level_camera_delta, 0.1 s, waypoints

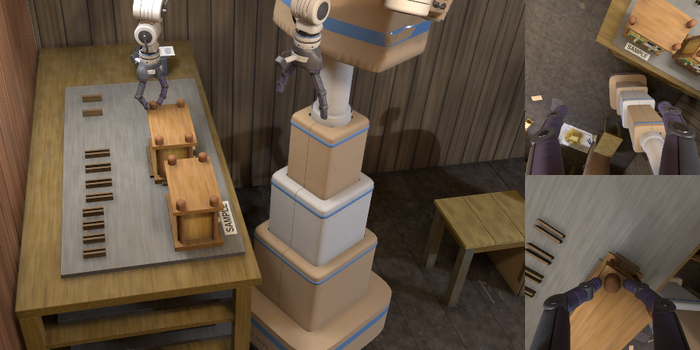R -288 1037 1689, 0 100 0, 70 -1 71, 29, tips 0 -23 146, 0 23 147. L 128 787 1319, 0 100 0, -67 0 74, 126, tips 0 75 146, 0 -74 147. Base. Camera 1205, 3 61 79, 100 -4 0

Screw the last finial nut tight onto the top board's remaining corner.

R500500500499489501499t500500500i500500500 L500500500500500500500 B500500500
